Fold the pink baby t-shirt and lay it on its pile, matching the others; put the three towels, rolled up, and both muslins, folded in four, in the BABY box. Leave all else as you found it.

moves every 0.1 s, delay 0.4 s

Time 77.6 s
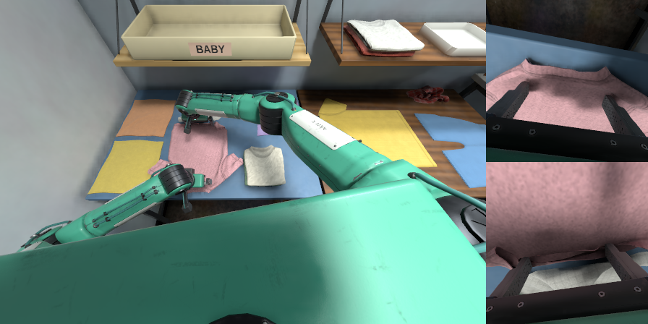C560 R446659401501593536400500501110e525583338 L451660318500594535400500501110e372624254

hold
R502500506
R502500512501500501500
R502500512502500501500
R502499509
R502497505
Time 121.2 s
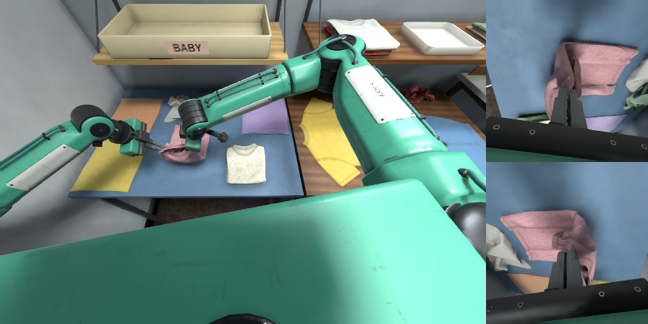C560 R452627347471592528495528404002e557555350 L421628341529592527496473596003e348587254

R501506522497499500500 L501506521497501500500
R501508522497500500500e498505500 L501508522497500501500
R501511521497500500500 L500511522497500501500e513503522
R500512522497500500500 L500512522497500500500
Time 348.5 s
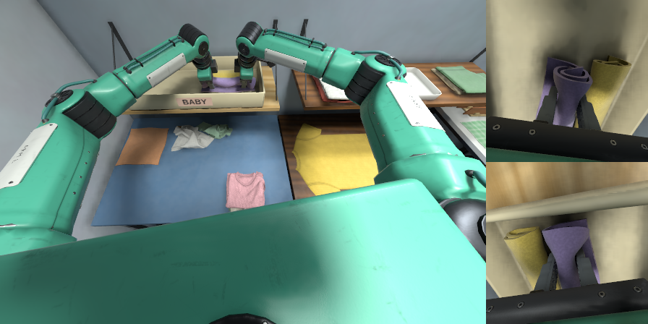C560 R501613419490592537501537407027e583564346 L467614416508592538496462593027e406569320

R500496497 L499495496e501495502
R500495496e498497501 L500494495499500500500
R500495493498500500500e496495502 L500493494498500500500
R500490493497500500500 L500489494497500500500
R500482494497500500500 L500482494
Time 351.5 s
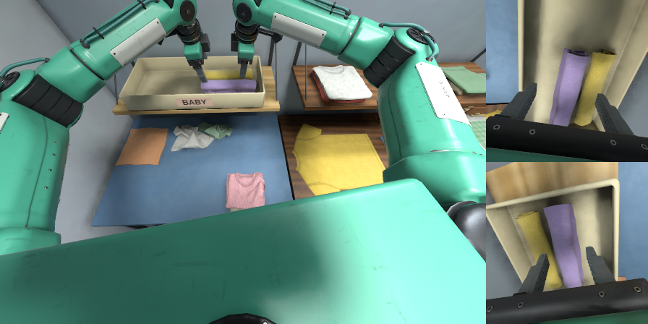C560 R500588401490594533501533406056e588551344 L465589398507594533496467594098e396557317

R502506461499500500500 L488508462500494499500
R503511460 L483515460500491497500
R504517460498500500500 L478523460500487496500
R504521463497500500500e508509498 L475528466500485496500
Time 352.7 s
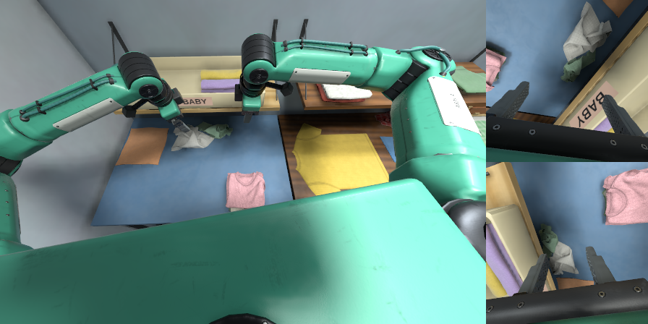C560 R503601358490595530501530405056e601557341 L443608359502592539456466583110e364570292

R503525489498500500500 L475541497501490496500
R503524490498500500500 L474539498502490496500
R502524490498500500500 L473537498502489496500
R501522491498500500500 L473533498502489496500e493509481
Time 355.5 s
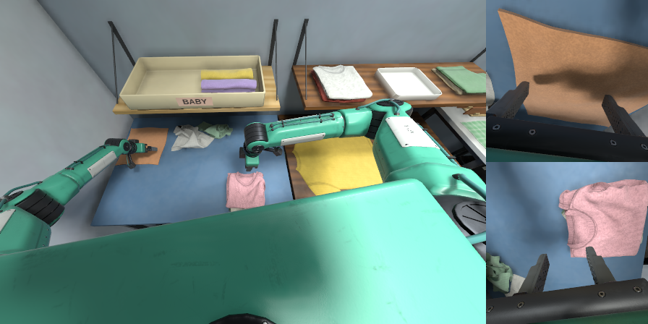C560 R506654340491599514502514401056e602586334 L361696383499587550400500497110e365604273

R502501500 L502499500
R503501500 L503498501
hold
hold
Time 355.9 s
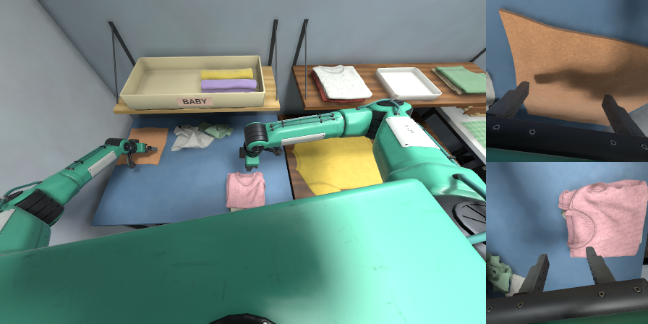C560 R506654340491599514502514401056e602586335 L361696384498587550400500497110e365604273

hold
L500502500
L500505502
R501499500 L501506503
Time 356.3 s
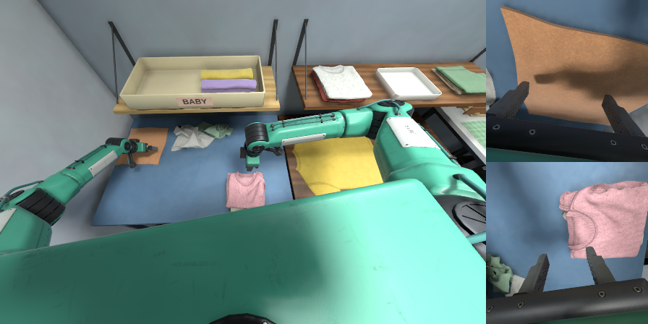C560 R506655340491599514502514401056e603586334 L361696384498587550400500497110e366604274

L500506503500500500500
L500506503
L499505502
L500502501
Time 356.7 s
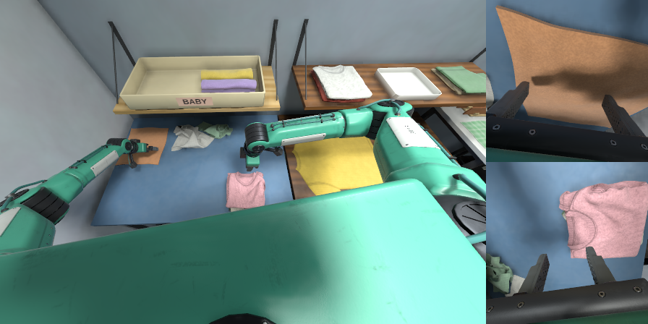C560 R506655340491599514502514401056e603586334 L361698385498587550400500497110e367605275

hold
hold
hold
L501500498
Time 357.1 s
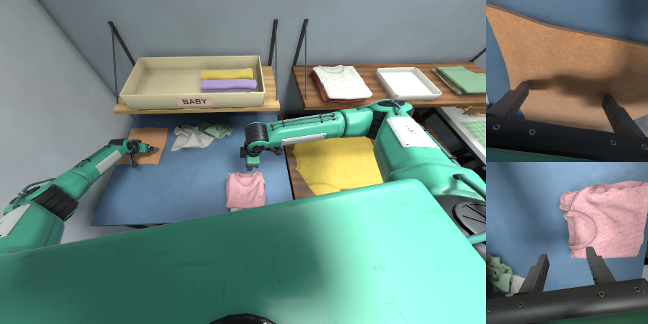C560 R506655340491599514502514401056e603586334 L361700387499587550400500497110e370607278

L501501496
L502501489
L503501481
L504501471499500500500
L505501463
L506501460e479493471
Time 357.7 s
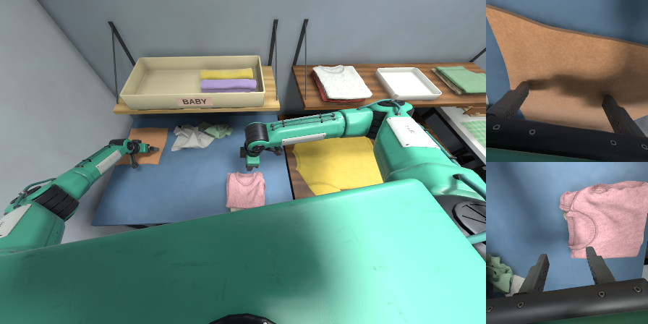C560 R506655340491599514502514401056e603586334 L361701386499586550400500497110e370607278

L507501460498500500500
L507501461
L507501462498501500500
L508501462497501500500
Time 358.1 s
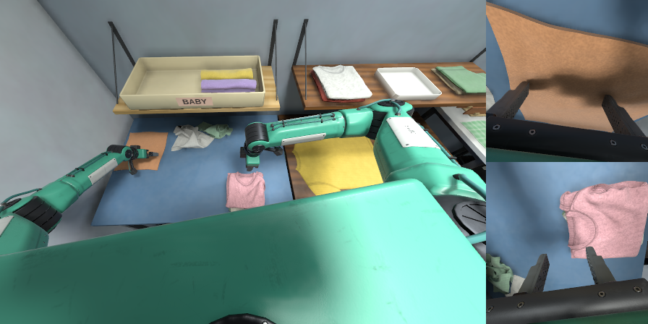C560 R506655340491599514502514401056e603586334 L362701376498587550400500497110e363606267

L508502462496500500500
L509502467
L511501471497500500500
L514502476
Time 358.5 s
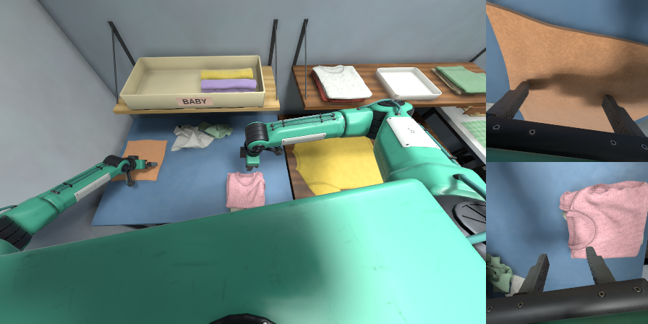C560 R506654341491599514502514401056e603586334 L365700360499588548400500497110e355602255

L516502481497500500500
L520502484
L523502486498500500500
L525502489498500500500e502503501
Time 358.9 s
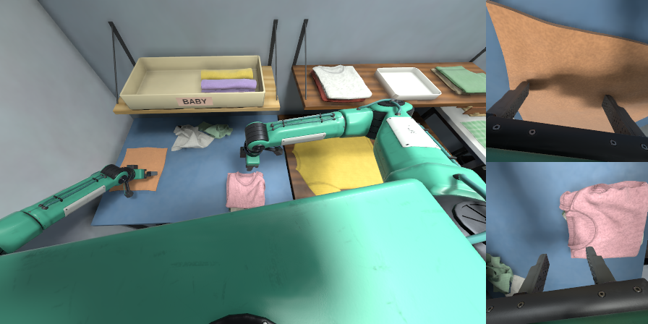C560 R506654341491599514502514401056e603586335 L368700346499589545400500497110e351599246

L526502492498501500500
L527502495
L529502497498500500500
L531502499
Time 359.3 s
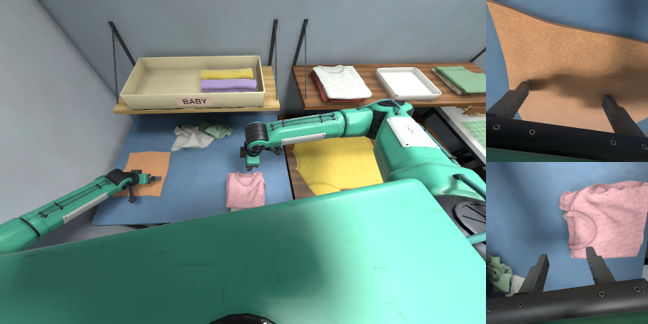C560 R506655341491599514502514401056e603586335 L376701339499591542400500497110e350600242

L533502499
L533502499499500500500
L535502499
L535502499498500500500
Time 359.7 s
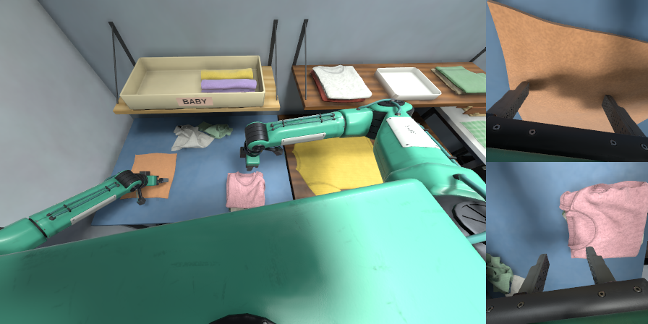C560 R506655341491599514502514401056e603586335 L387701337499592540400500497109e352602244

L535502499
L534502499e513513513
L534502499499500500500
L533502500
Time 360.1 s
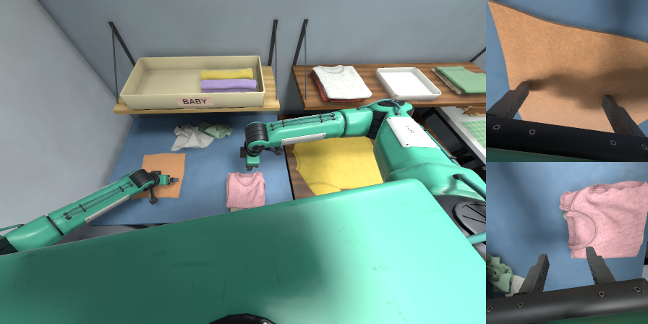C560 R506655341491599514502514401056e603586335 L401701338499592539400500497109e356608246

L533502500499501500500
L533502500498501500500
L532502500
L533502500499500500500
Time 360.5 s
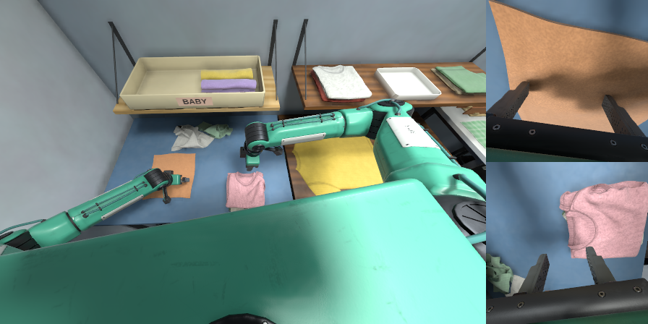C560 R506655341491599514502514401056e602586335 L415701338499593538400500497109e361613251

L533502499499500500500
L533502499498500500500e519512515
L531502499e519510515
L519502500
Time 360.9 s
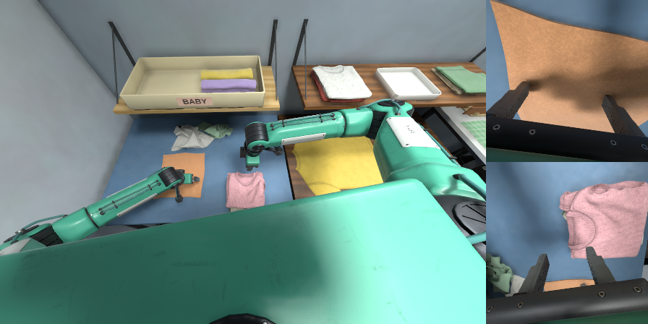C560 R506655341491599514502514401056e602586335 L428701338499593536400500498109e367619255

L507502499
hold
hold
R497502496499500500500 L499493497499504502500
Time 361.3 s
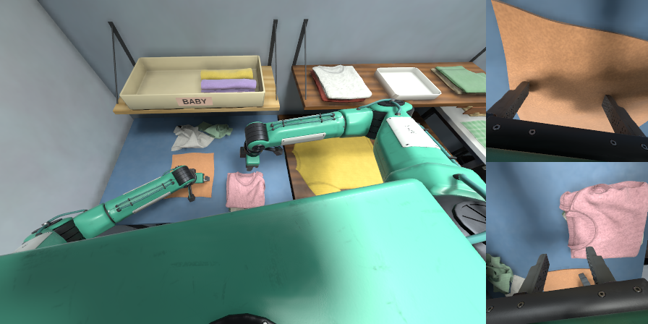C560 R506655341491599514502514401056e602586335 L441701338499594535400500497109e375624260

R493504494 L497484495498507503500
R491505493499500500500 L496478495497508503500
R492504493 L496479495497508503500
R496502495 L498487496
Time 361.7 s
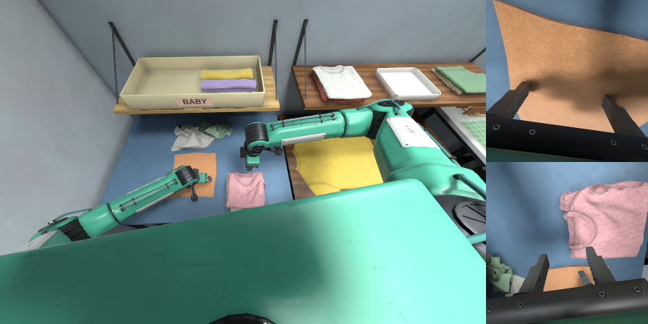C560 R506655341491599514502514401056e602586335 L443701339499594535400500497109e376624261

L499495498500502500500
L500499500500501500500
hold
R499500499 L500499499500501501492
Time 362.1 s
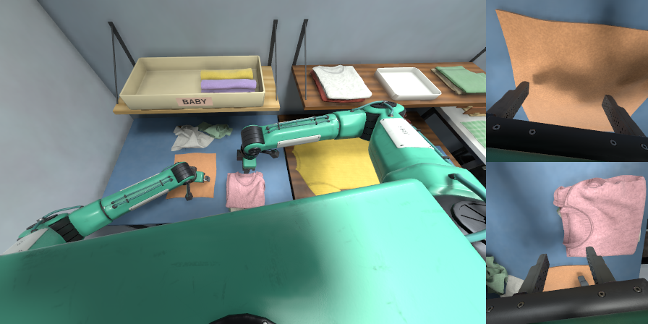C560 R503657338491599512502513401056e599588335 L442693336499595531400496509110e372620262

R491501497499500500500 L495497497499506502500
R482502494 L489494495498511503492
R478503493 L487494495497514504500
R478505493e476505506 L487495495497515504492
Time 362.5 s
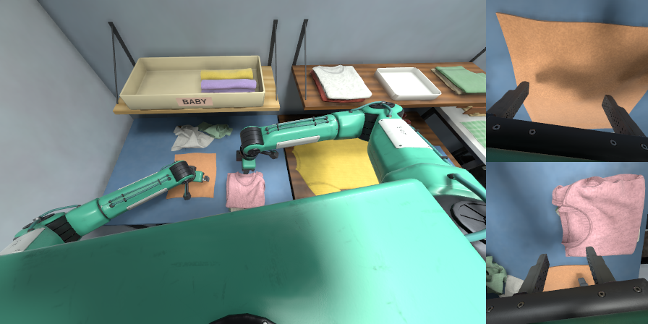C560 R502657338491599512502513401056e599588335 L441692336499595531401496511110e371619262

R479507494499500500500 L487496494496515504500
R480507494 L487495494497515504492
R480508493499500500500 L488496494497515503500
R480509493 L488497494497515503492e490485503
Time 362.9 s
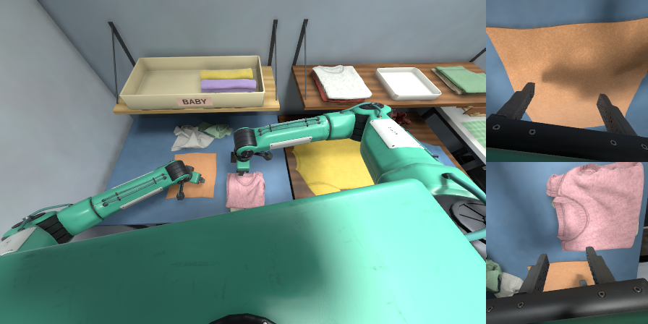C560 R496658336491599511502512401056e592591337 L437690335499596528404492525093e368615262

R481509494 L488498494497515503500
R481510495500500499500 L488498494497516503492
R481511495499500499500 L488498493497517503500
R482511494 L488498494497517503495
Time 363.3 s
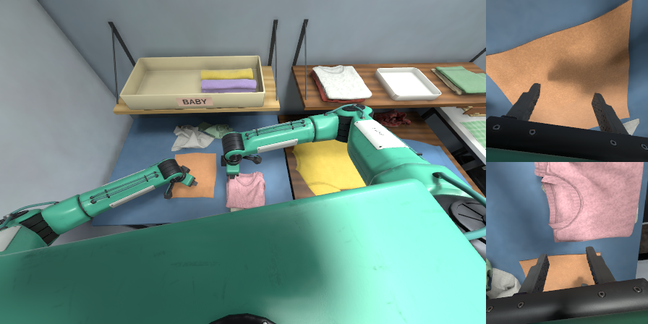C560 R487662334492599510502510401056e582594338 L432689333500597524413489548077e363610262

R482512494 L487499493497516503500
R482513494500500500500 L488500494497517502500
R483515495499500500500 L488501494497517502500
R483517495499500500500 L488501494497517502500
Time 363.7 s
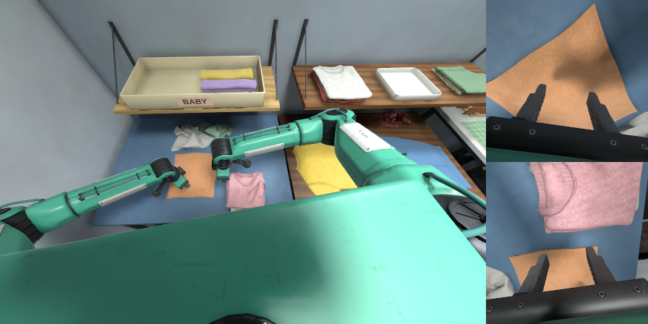C560 R478667332493599509502509400056e573598338 L426688330501598519428488568061e359604262

R483519495 L488502494497518502500
R484520494499500500500e479509495 L488504493497518502500
R484521495 L488504493498518501500
R484522496500500500500 L488504493498519501500
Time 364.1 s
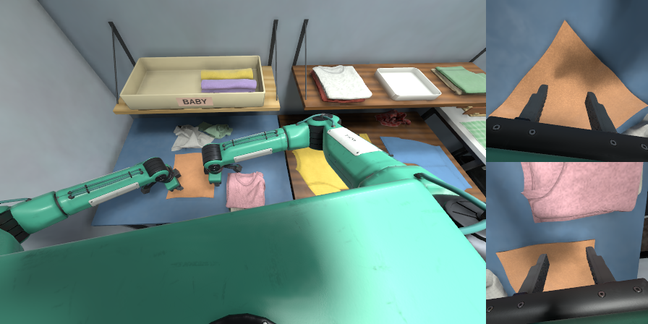C560 R470673330493599508502508400056e564602337 L420689328502599514448489585056e356599261

R484524495499500500500 L488505492497519501500
R486523495499500500500 L489505493497517500500
R492513498 L494502496499510500500
R498504499
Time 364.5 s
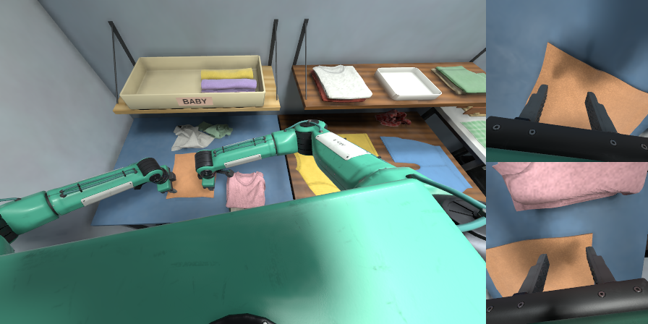C560 R462682328494600506502506400056e555606334 L415690325504599510473492596056e354595260

L501499499
L501499499500500500500
hold
hold
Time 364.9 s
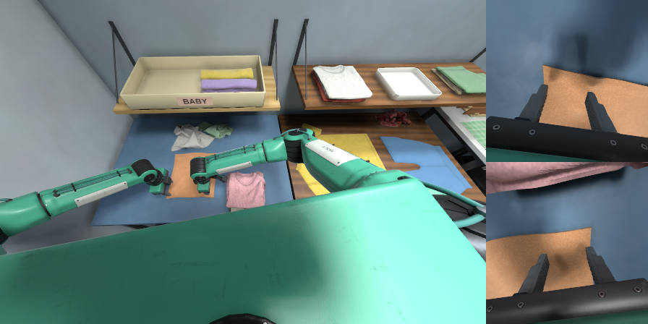C560 R456691326495600505503505400056e548611330 L410692323505600505497495600056e352593259

hold
hold
R501498499
hold
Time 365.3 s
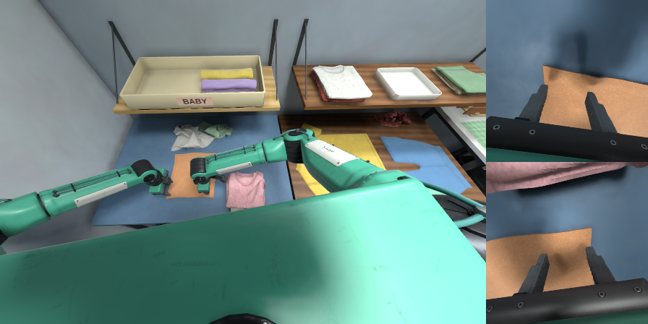C560 R456691326494600505503505400056e548611330 L410692323505600506497495600056e352593259

R501499499
hold
hold
R499510500498500500500 L503509501498500500500e506503510
R498520501496500500500 L504519502496500500500
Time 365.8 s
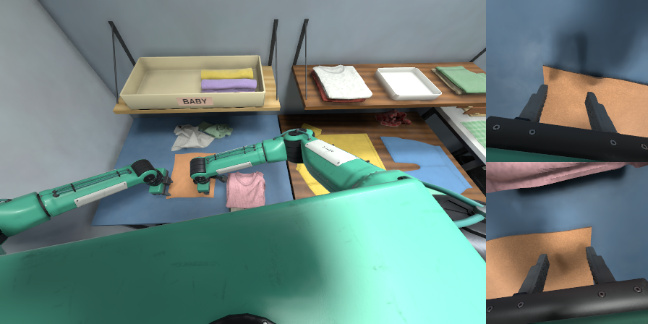C560 R456691326494600505502505400056e548611330 L410692323505600506497495600056e352593259

R499519501497500500500 L503519501
R500512499498500500500 L502513499498500500500
R500507499 L501507499
R501504499 L501504499
hold
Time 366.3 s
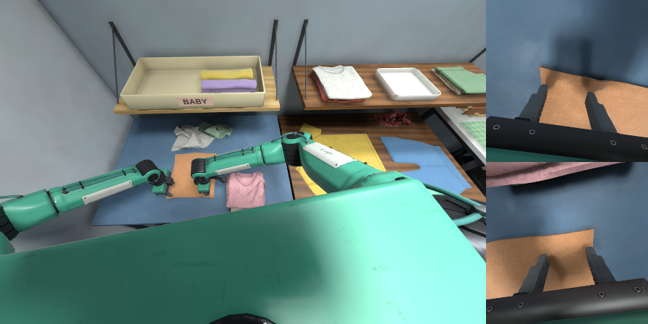C560 R455697327495600501502502400056e547613329 L411698324505600502497498600056e354595262

hold
hold
R501501498500500500495 L501501498499500500495
R501501497 L501501497
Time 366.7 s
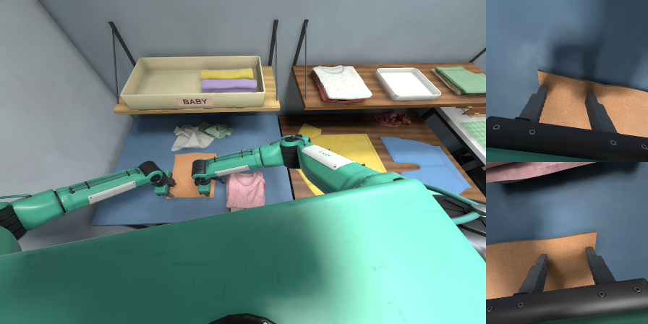C560 R455700327495600500503500400056e546615327 L411701324505600501497499600056e356597264

L501501497500500500495
R502501496499500500495 L501501496
L501501496500500500495
R502501496500500500495 L501501496
R502501496 L501501496500500500495
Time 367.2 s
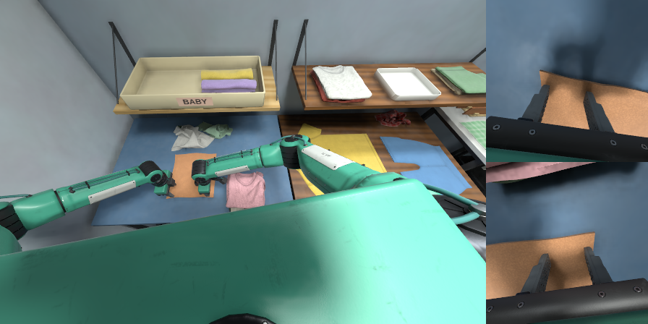C560 R455700327495600500503501400051e546615327 L411701323505600500497500600048e356597264

R502501496500500500495 L501501495
R501501496 L501501496500500500495
R501501496500500500495 L501501496
R501501496 L501501496500500500495
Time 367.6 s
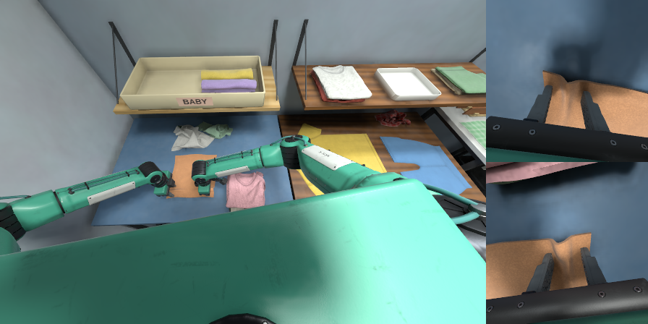C560 R455700326494600500503500400041e546615327 L411701322506600500497500600038e355597263

R502501496499500500495 L500501496
L500501496500500501495
R502501498500500500495
L501501498500500500495
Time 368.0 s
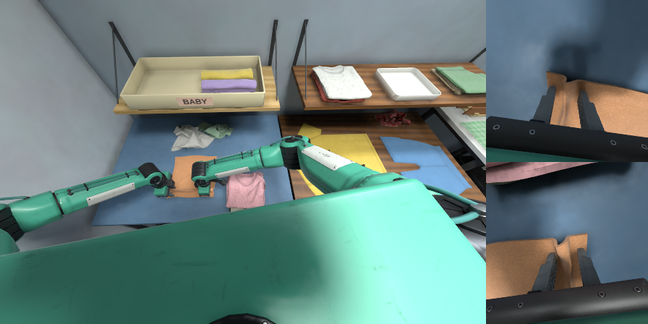C560 R455700325494600501503501400031e546616327 L411701321506600500497500600028e355597262

R501501499500500500495
L501501498499500500495
R502501499500500500495
L501501499500500500496
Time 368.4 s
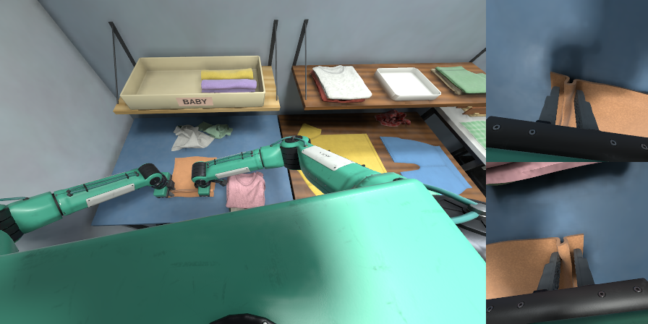C560 R455700324494600500503500400021e546616327 L411701321505600501497499600018e355597262

R501500500500500500496
L501500499500500500497
R501499500 L501499499
R502497499500500500497 L501497499500500500497
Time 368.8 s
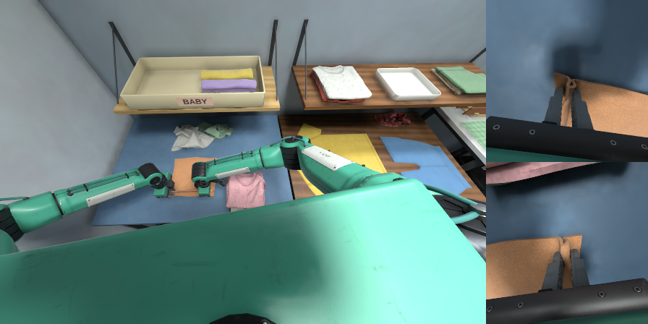C560 R455700324494600500503500400012e546616327 L411701321505600500497500600009e355597262

R502494499 L501494499501500500500
R502491499501500500500 L500490499
R501486499502500500497e499492506 L500486499502500500504
R502482499503500500500 L501483498503500500500
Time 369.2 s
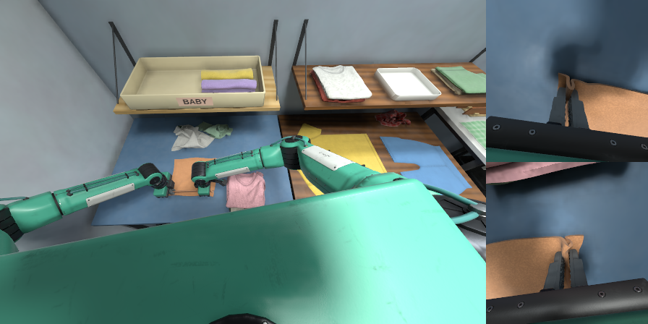C560 R455700324494600500503500400006e546616327 L411701321505600500497500600005e355597262

R502477499503500500500 L501477498503500501500
R503472497503501500504 L502471497503500501500
R504465497503500500500 L503465496503500500500
R504460496503500500500 L503460495503500500500
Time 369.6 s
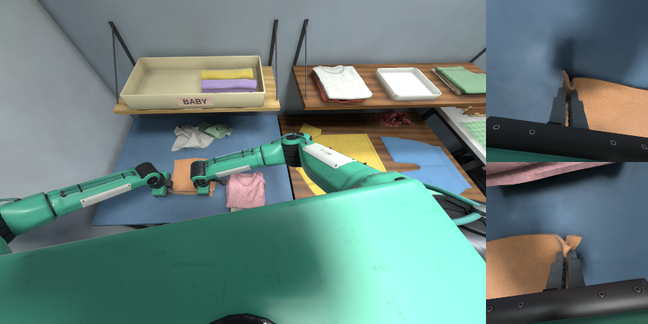C560 R455695324494600502503502400005e547614328 L411697320506600503497497600005e353595260

R504459495503500499500 L503458495503499500500
R504459495503500499500e499481512 L503458495503500500500
R504462495503500500500e499481511 L503462495502500500500e492482494
R503464495503500500500 L503463495502500501500
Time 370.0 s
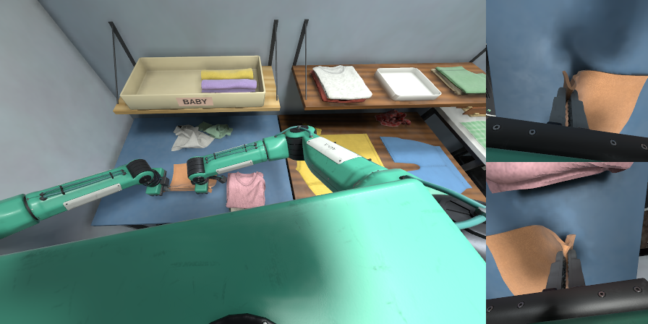C560 R456682323494600507503507400005e549609332 L412683319505600507498493600005e350590256

R503467494503500499500 L502466494502500501500
R503467494 L502467494503500500500
R502468494502500500500 L502468493
R502470494503500500500 L502470493502500500500
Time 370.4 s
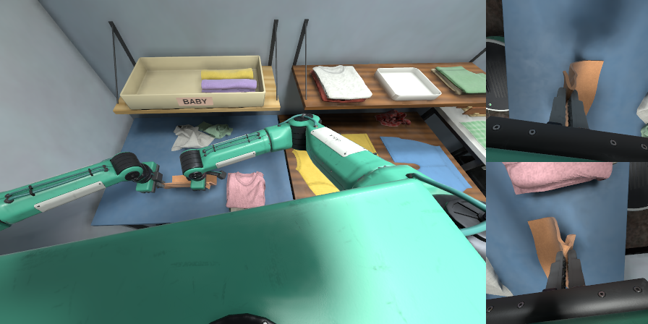C560 R457664321494599511502511401005e550601337 L413666318505599511497489599005e346582252

R502480495 L502480495
L501492498
L501498500
hold
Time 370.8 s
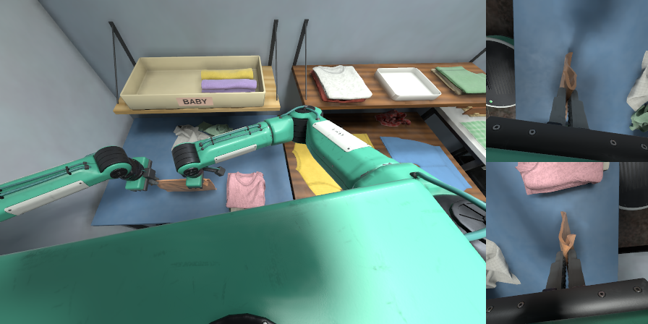C560 R458650319494599514502515401005e549596340 L413652315505599515497485599005e343576248

R502499499
hold
hold
hold
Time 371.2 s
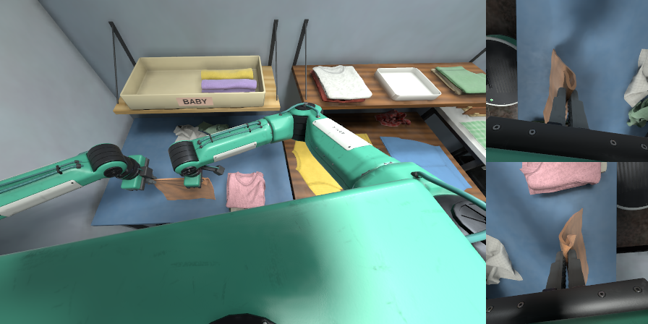C560 R458647318495599515502516401005e548594340 L413648314505599515497485599005e342574246

hold
hold
hold
hold
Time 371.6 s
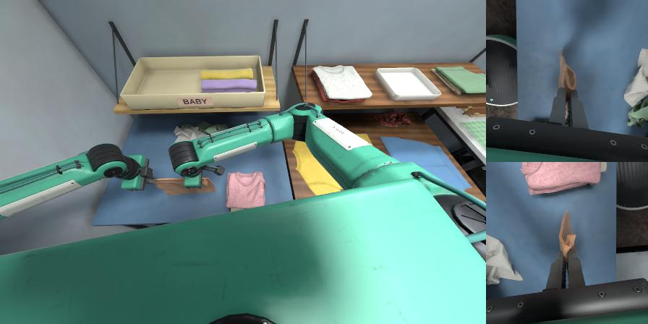C560 R458647318494599515502516401005e548594341 L413648314505599515497485599005e342574246

hold
hold
hold
hold
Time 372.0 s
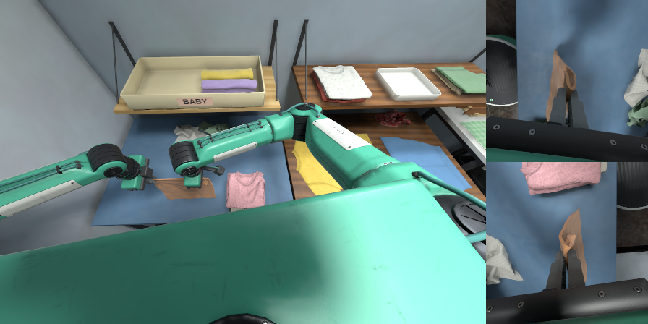C560 R458647318494599515502516401005e548594340 L413648314505599515497485599005e342574246

hold
hold
hold
hold
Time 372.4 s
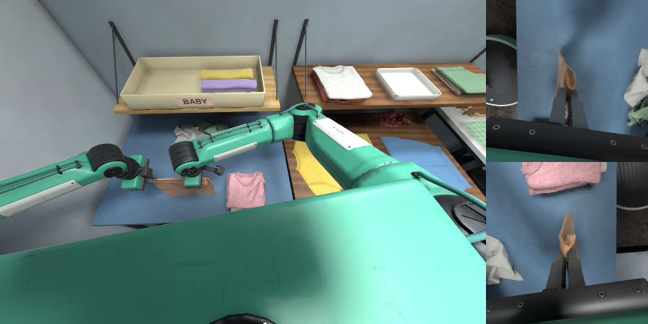C560 R458647318494599515502516401005e548594340 L413648314505599515497485599005e342574246

hold
hold
hold
hold
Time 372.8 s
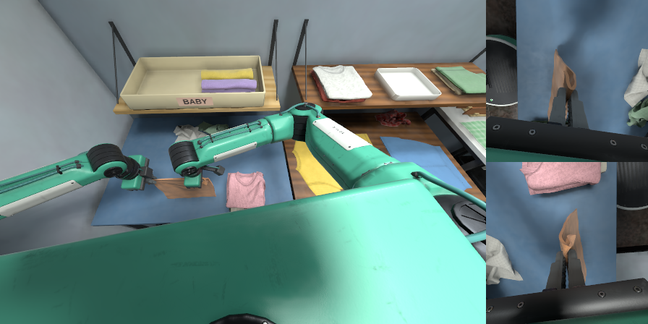C560 R458647318494599515502516401005e548594340 L413648314505599515497485599005e342574246

hold
hold
hold
hold
